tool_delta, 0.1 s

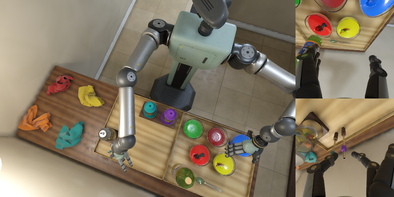R -192 1025 -64, -25 94 -22, 65 -1 -76, 34, tips 0 -27 145, 23 103 129, 0 25 146, -23 102 129. L 508 949 -73, -16 87 -47, 95 0 -33, 126, tips 0 75 145, 23 -74 147, 0 -74 146, -23 -74 147. Base. Camera 1232, -1 96 27, 100 1 0

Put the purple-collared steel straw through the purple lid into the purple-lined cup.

R500497519499499500501t500500500i500500500m500500499r500500500 L500500500500500500499t500499500i500500500m500500500r500501500 B500500500
